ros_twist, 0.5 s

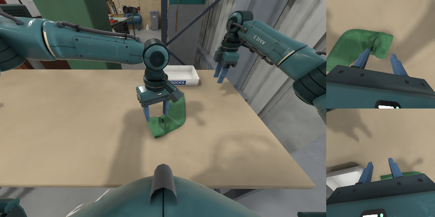R 601 -259 119, 0 1 -100, -100 3 0, 44. L 402 25 76, -1 2 -100, -44 90 3, 60. Base. Head 0 43. Camera 112 0 377, 73 0 -68, 0 -100 0

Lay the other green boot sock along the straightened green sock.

right_twist: {linear: {x: 0.000, y: 0.000, z: 0.000}, angular: {x: 0.00, y: 0.00, z: 0.00}}
right_gripper: {position: 0.044}
left_twist: {linear: {x: -0.006, y: 0.006, z: -0.013}, angular: {x: -0.04, y: -0.02, z: 0.00}}
left_gripper: {position: 0.057}
cmd_vel: {linear: {x: 0.000, y: 0.000}, angular: {z: 0.000}}
head: {pan: 0.00, tilt: 0.00}
